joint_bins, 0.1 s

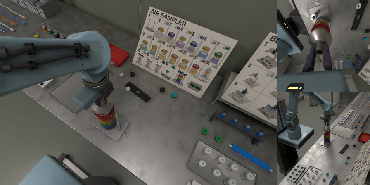R joints -13 9 1 119 -16 60 88, 430 94 234, 1 0 -100, 100 1 1, 20. Torso joints 551. Base. Camera 285 -125 664, 45 26 -86, 55 -83 4

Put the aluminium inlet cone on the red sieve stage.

127 130 128 130 129 124 130 51 128 128 128 128
